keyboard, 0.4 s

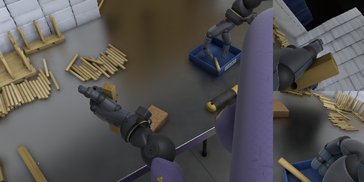R 197 713 792, -2 93 -36, -100 0 7, 25, tips 17 19 106, 26 60 106, 7 60 106. L -121 507 495, -6 -22 97, 99 -16 3, 0, tips 59 -81 67, 26 -25 63, 7 -25 63. Camera 1515, -7 74 67, 100 10 0

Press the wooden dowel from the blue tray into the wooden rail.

R> d2 f17 s6 i1 x4 thumb 0 1 0 middle 0 -2 0
